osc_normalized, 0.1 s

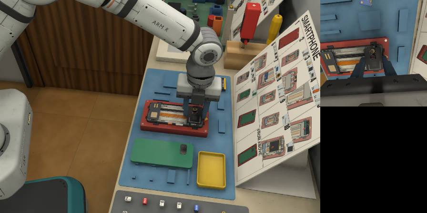R 654 -30 44, 0 0 -100, 94 -33 0, 41. Base. Camera 428 -581 681, 15 67 -72, 98 -20 2

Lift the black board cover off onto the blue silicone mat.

[-0.002, 0.002, 0.011, 0.000, 0.000, 0.000, 0.34, 0.000, 0.000, 0.000]
